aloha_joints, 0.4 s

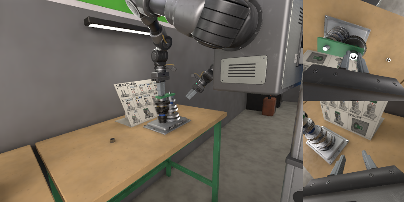R joints 78 56 -99 108 -29 -7 -100, 569 -226 133, 43 57 -71, 80 -60 0, 51. L joints 119 2 -132 98 -46 24 -164, 520 71 209, 0 0 -100, -19 98 0, 21. Torso joints 790. Base. Camera -150 630 358, 79 -57 -22, -60 -80 -6
[2.084, 0.029, -2.303, 1.714, -0.803, 0.419, -2.866, 0.19, 1.361, 0.978, -1.724, 1.893, -0.499, -0.131, -1.749, 0.46, 0.790, 0.000, 0.000, 0.000]

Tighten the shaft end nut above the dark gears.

[2.083, 0.029, -2.299, 1.710, -0.809, 0.421, -2.846, 0.31, 1.361, 0.978, -1.724, 1.893, -0.499, -0.130, -1.749, 0.46, 0.790, 0.000, 0.000, 0.000]
